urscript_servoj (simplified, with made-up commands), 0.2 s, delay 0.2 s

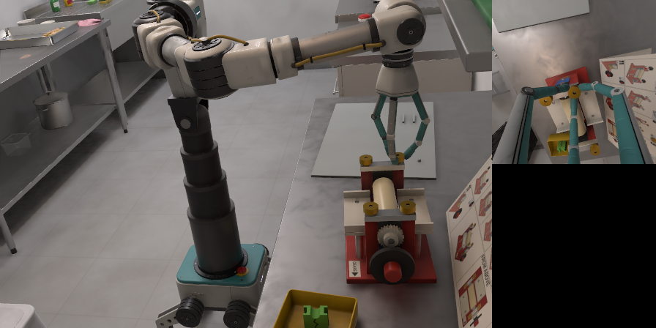R joints 93 56 -84 68 -92 97 -125, 607 -407 173, -1 0 -100, 72 -69 0, 21, tips 0 -16 199, 15 8 199, -15 9 199. Torso joints 386. Base. Camera 590 -1459 727, -26 85 -46, 97 22 -13
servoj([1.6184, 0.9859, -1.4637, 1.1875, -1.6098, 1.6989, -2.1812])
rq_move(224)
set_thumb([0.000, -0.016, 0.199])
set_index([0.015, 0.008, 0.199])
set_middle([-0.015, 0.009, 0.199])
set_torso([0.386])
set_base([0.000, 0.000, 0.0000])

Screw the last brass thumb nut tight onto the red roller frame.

servoj([1.5953, 0.9800, -1.4403, 1.1820, -1.6248, 1.6985, -1.1389])
rq_move(246)
set_thumb([0.000, -0.005, 0.196])
set_index([-0.002, 0.002, 0.194])
set_middle([0.000, -0.001, 0.193])
set_torso([0.391])
